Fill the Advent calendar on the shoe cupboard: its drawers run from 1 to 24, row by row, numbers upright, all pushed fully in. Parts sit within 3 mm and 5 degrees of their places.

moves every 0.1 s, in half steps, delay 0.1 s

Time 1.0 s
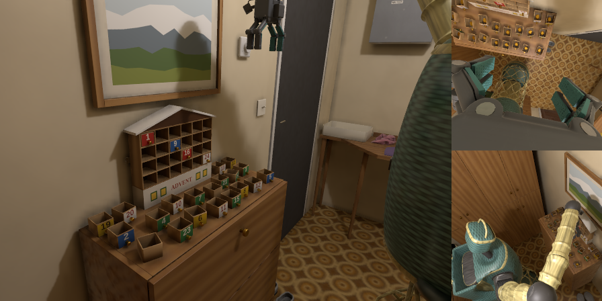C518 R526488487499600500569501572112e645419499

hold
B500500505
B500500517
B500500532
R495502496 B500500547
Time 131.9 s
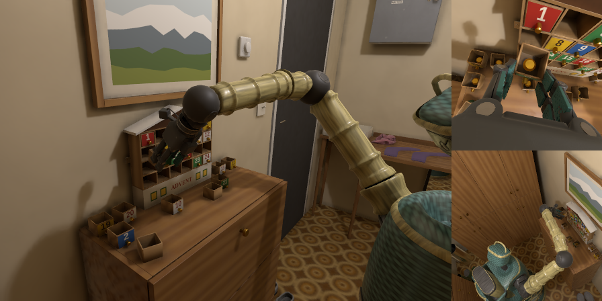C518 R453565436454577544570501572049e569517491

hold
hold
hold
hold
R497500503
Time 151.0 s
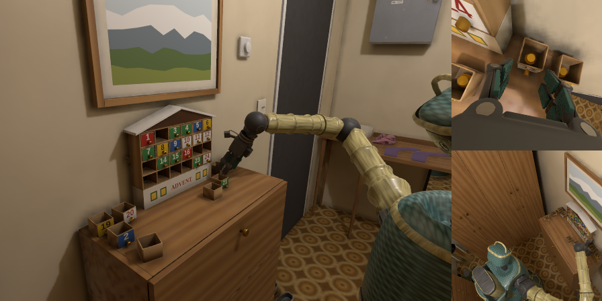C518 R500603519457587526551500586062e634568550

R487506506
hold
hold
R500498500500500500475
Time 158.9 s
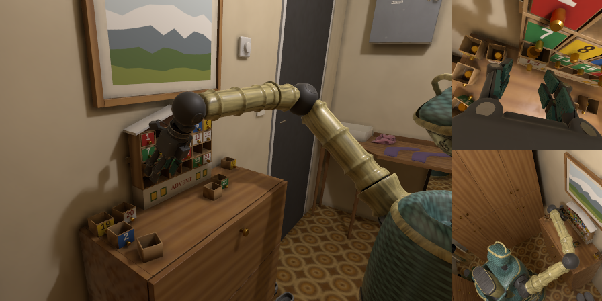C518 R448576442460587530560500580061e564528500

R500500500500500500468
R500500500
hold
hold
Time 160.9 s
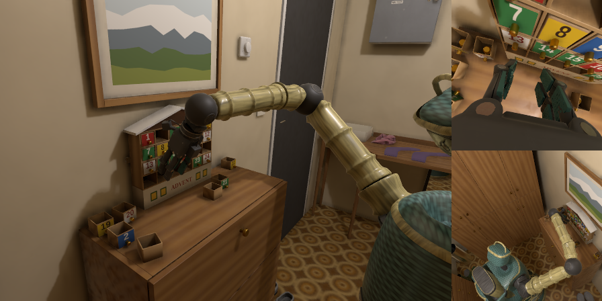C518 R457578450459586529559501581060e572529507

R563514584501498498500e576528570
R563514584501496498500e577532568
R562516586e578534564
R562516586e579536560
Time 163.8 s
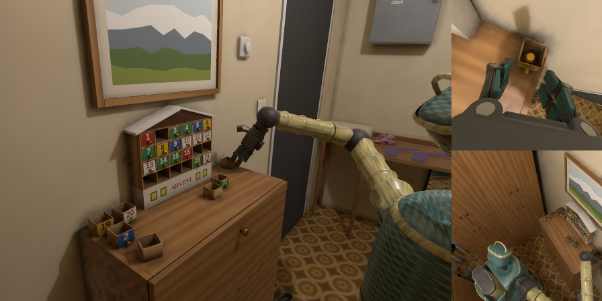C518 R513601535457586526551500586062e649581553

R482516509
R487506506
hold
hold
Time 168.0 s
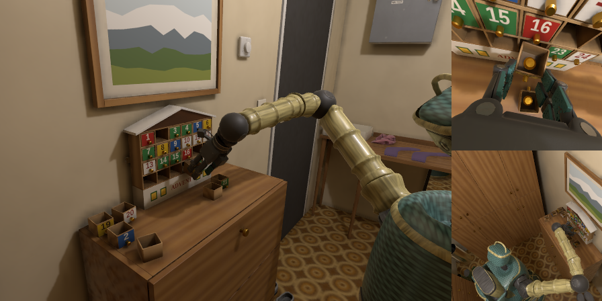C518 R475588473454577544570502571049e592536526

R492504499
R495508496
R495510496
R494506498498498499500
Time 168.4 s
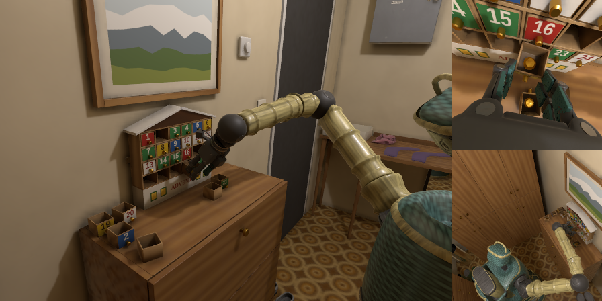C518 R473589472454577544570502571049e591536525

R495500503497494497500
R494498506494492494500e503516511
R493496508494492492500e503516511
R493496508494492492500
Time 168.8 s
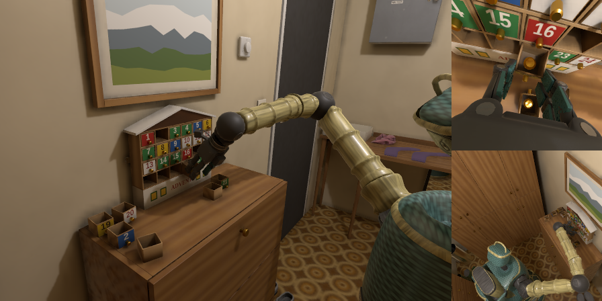C518 R473588473455579541568502573049e591538526

R494496506494492492500
R494496506494492494500
R496496507494492494500
R495496509494492494500
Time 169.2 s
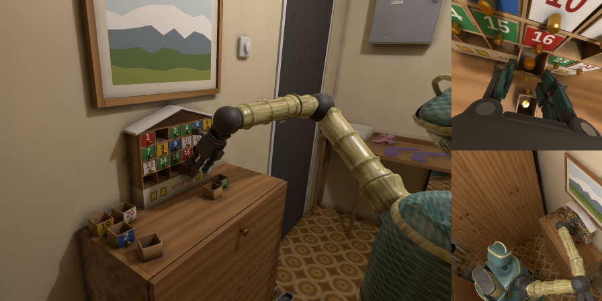C518 R472587475457583535564501577049e592540528

R496496507496492494500
R496496507496494494500
R495496509496496494500
R493496508
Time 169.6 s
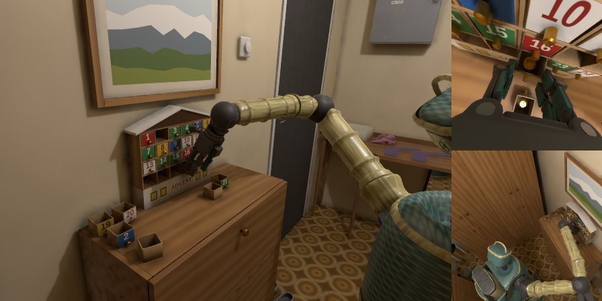C518 R471586477459586530560501580049e592541529

R492498506
R490498505
R492500506
hold
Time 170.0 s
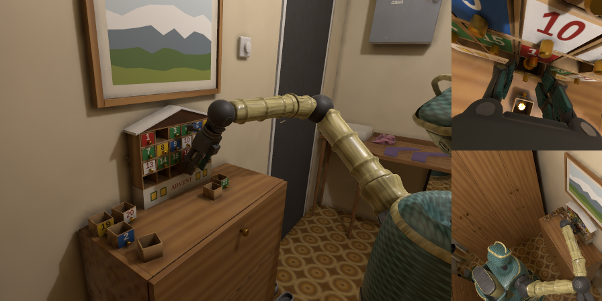C518 R469586479460587529560501580049e591541529

hold
R500498500500500500512
hold
hold
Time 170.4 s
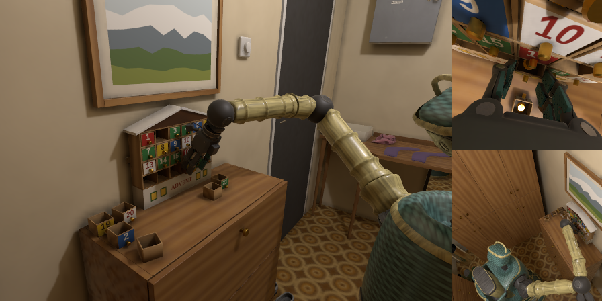C518 R469586479460587529560501580057e591541529

hold
hold
R509504491
R526508479502498501500e508502507
R529508476
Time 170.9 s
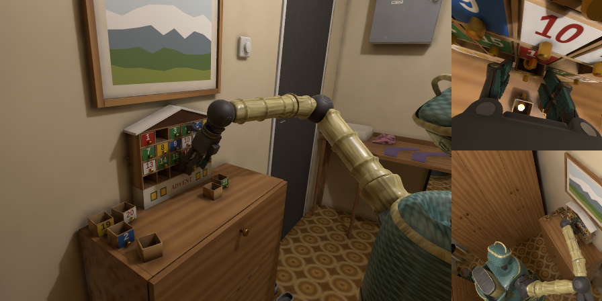C518 R469587478460587529560501580061e592541529

R518506485
R507504492
hold
hold
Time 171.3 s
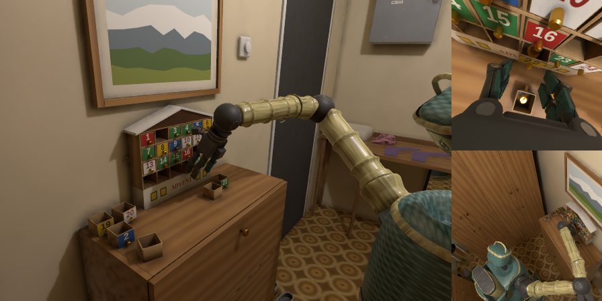C518 R474588475459587529559500581061e593541530

R501498498500500500468
hold
hold
hold
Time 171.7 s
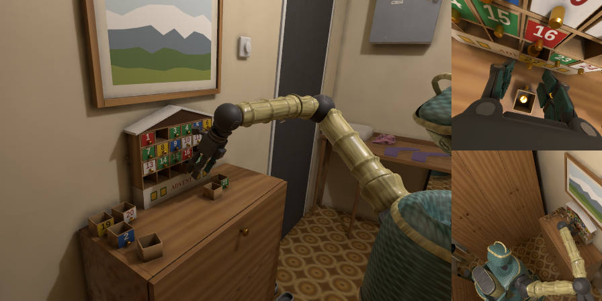C518 R474588475459587529559500581045e593541530

hold
hold
R497500501
R487500508
R478500516
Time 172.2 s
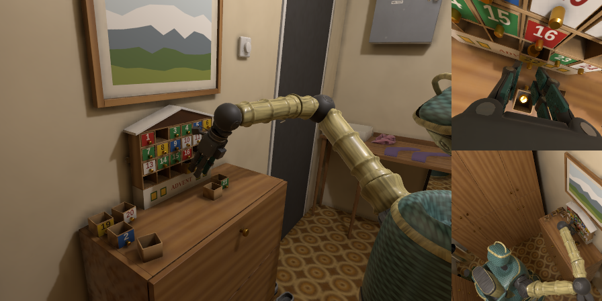C518 R474588475459587529559500581029e593541530

R475500519
R477500518
R484500511e491508501
hold
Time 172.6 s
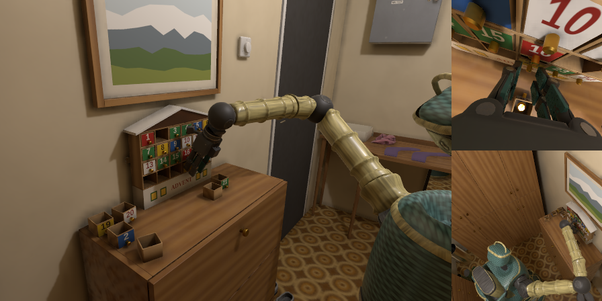C518 R469588479460587529559500581029e591542529

hold
hold
R506500496
R518500489
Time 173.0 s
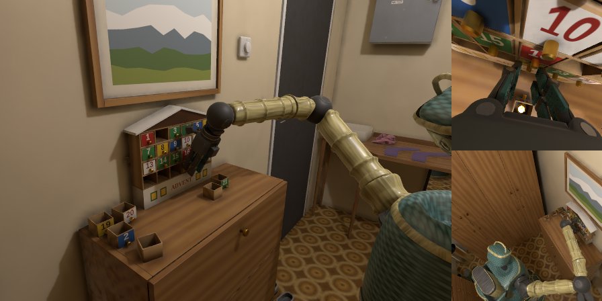C518 R468588479460587529559500581029e590542529

R546502484
R569504483500502500530e544504519
R588508496e560514528
R596514511500502500500e573520535
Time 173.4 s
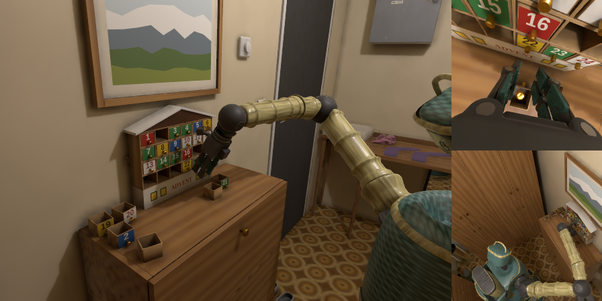C518 R479589476459586530560501580039e596542531

R594514516e575524535
R585512518501504498500e566526530
R569512514
R553510511
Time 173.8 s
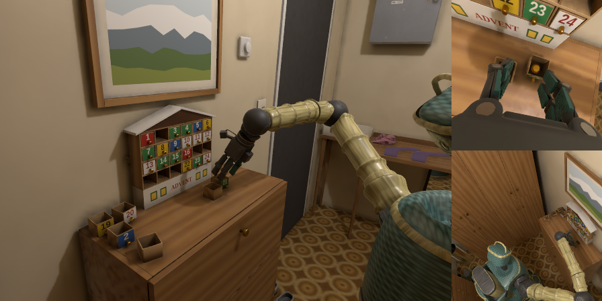C518 R498592480459586531561501579059e611547539

R537506508
R522504503
R510502501
hold
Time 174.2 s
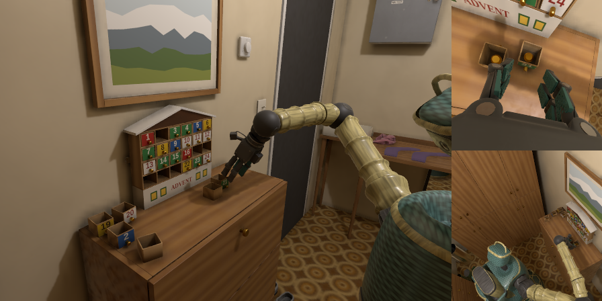C518 R505593481460586531561500579059e619550542

hold
hold
R496512501
R492524504
R487540508
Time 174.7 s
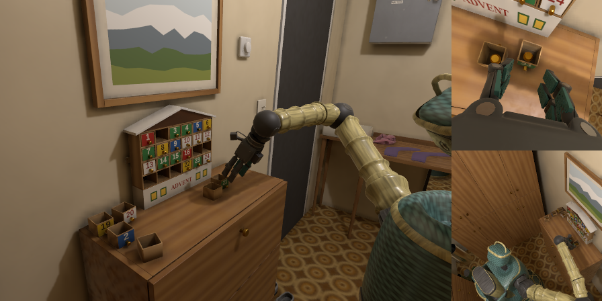C518 R505594482460586531561500579059e619550542

R482548511e485520508
R479542514e485520508
R479530514e488514504
R484514511e492508504
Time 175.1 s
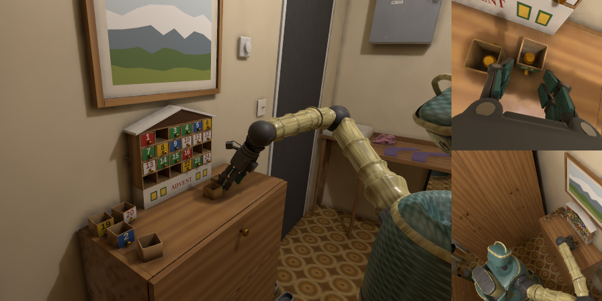C518 R501603484461587531561500579059e616554543

R489504507500500500478
R493502502
hold
hold
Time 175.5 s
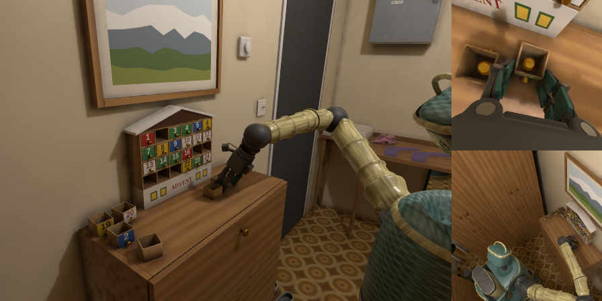C518 R499605486461587531561500579049e615555543

hold
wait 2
R498488499
R498476499
R499456497
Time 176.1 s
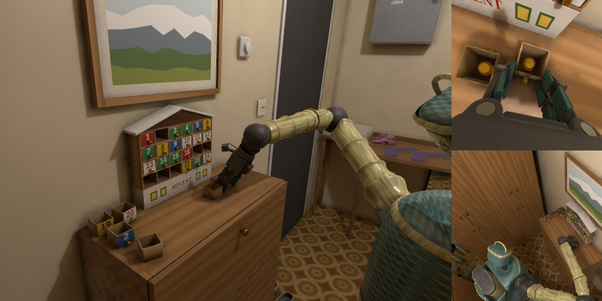C518 R499605486461587531561500579049e615554543

R496442492
R480436477503504503500e478464478
R462442456506506506500e453454465
R444460439508506509500e434446453
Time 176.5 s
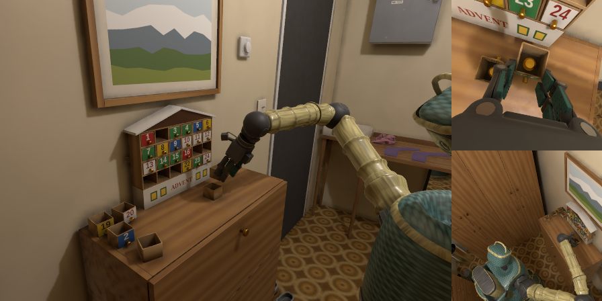C518 R497593484460586531562500578049e613549540

R437480430508506509500e423448447
R437494430507508511500e419456446
R437500430507508511500e422460444
R442498441507506511500e429468447
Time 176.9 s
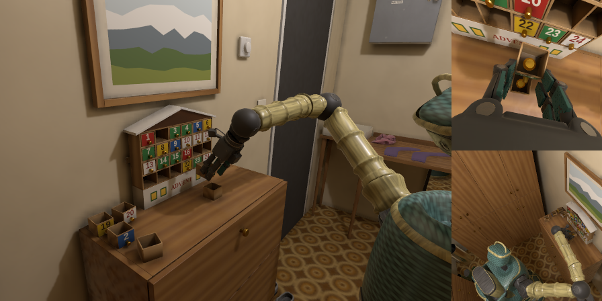C518 R484588470457582538566500575049e597538529

R446498453506504508500e439478455
R453500472504502506500
R460502487503502505500
R472500497
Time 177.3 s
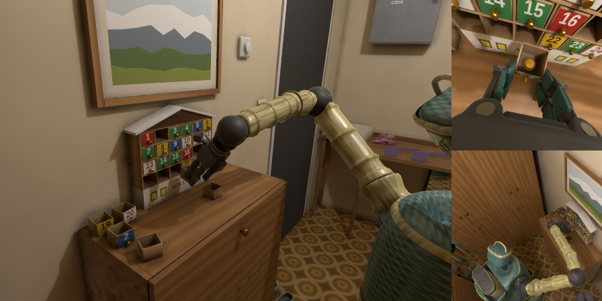C518 R473588460454578544569500572049e584532518

R484498503
R492498504
hold
hold
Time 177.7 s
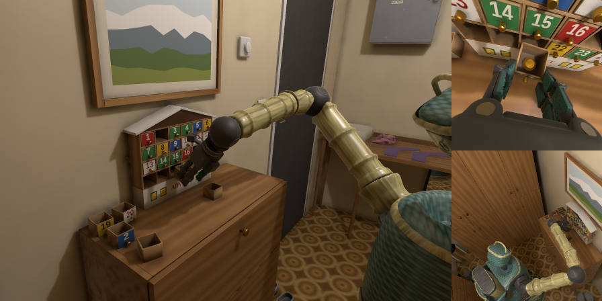C518 R468588460453577544570501572049e581532517

hold
R500500500
R497500503
R494500506
R492500506500502500500
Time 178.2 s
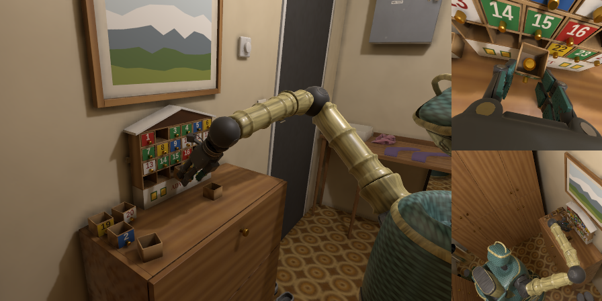C518 R468588460453577544570501572049e581532517

R492500506
R492500506
R492502504e494508504
R492506497
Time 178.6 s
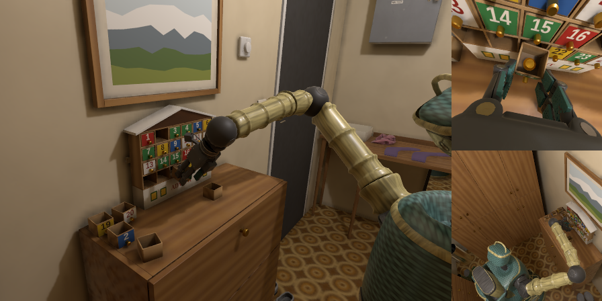C518 R466588461454577544570501571049e581532517

R493508496
R496508494
R496502499498496499500
R495500503495494496500
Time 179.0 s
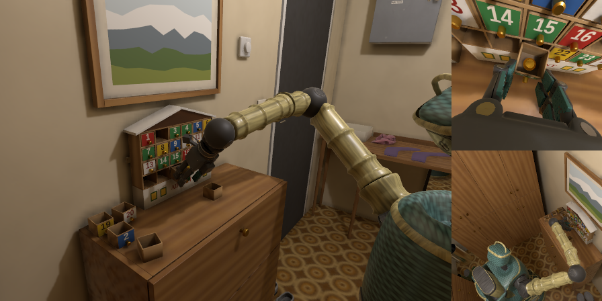C518 R465589461454577545571501571049e579533516

R494498506494492494500
R492496506494490492500
R492496506494490492500
R492496506494490494500
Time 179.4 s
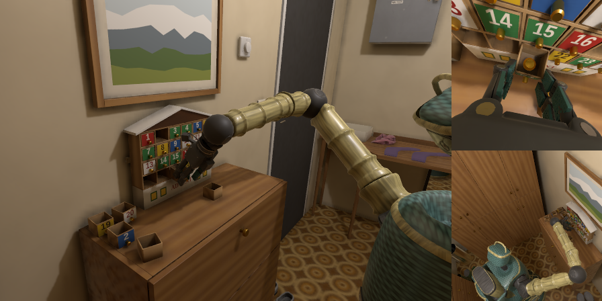C518 R464588463456580540568501574049e580534518

R494496506494490494500
R493496508494492494500
R493496508496492494500
R496496507496492494500
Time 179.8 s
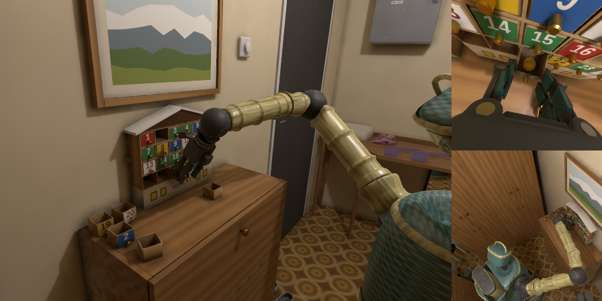C518 R463587464458584535564500577049e581536520

R496496507496494494500
R493496508495496496500
R493498508e496510505
R492498506e495508503
